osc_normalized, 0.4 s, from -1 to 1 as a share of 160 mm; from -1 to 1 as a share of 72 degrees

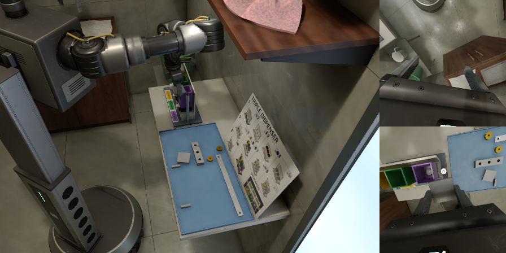R 441 -342 1071, 10 -10 -99, -71 -71 0, 55. L 540 330 1261, 0 0 -100, 0 100 0, 110. Camera -493 -888 1941, 62 32 -72, 47 -88 1

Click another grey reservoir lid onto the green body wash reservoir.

[0.481, 0.273, 0.023, -0.001, -0.002, -0.042, 0.21, 0.000, 0.000, 0.000, 0.000, 0.000, 0.000, -1.00]
